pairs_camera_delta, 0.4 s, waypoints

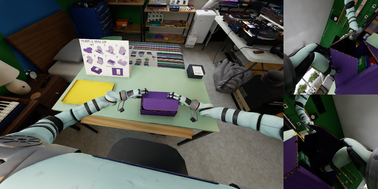R 189 29 606, -67 -7 74, -56 -60 -57, 63, tips 12 2 104, 18 77 105, 4 77 105. L 15 3 608, 72 11 69, -63 50 59, 41, tips 12 -11 105, 18 -65 105, 3 -63 105. Base. Head 10 52. Camera 640, -1 -57 -82

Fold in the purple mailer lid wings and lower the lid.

R: position x=-3 y=+1 z=+1 rotation rx=-0.1 ry=+0.0 rz=+0.0 grip=-2 thumb thumb_x=+2 thumb_y=+2 thumb_z=+1 middle middle_x=+0 middle_y=+0 middle_z=+0 | L: position x=-18 y=-25 z=-29 rotation rx=-11.2 ry=-5.7 rz=-8.8 grip=+22 thumb thumb_x=+1 thumb_y=+9 thumb_z=+0 index index_x=+0 index_y=-12 index_z=+0 middle middle_x=+0 middle_y=-14 middle_z=+0
